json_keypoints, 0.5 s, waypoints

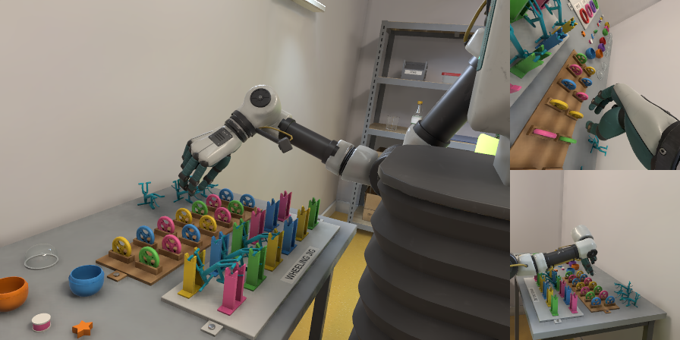R 538 -95 100, 44 -4 -90, 17 99 4, 21, tips 15 28 124, 24 65 125, 6 65 125, -10 40 66, -22 39 60. Base. Camera 103 555 359, 41 -87 -26, -89 -45 10
{"arm": {"points": [485.5, -89.5, 207.2, 534.9, -114.9, 98.9, 541.8, -74.2, 100.4], "thumb": [14.8, 28.3, 124.3], "index": [24.0, 64.8, 125.2], "middle": [6.3, 64.6, 125.3], "ring": [-10.2, 40.3, 65.8], "little": [-21.6, 38.6, 59.7]}, "base": [0.0, 0.0, 0.000]}

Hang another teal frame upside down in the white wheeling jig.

{"arm": {"points": [618.8, -109.9, 174.0, 668.9, -151.4, 71.1, 684.0, -112.5, 71.2], "thumb": [14.8, 28.4, 124.3], "index": [24.0, 65.5, 125.3], "middle": [6.3, 65.4, 125.3], "little": [-21.3, 38.6, 59.8]}, "base": [0.0, 0.1, 0.000]}
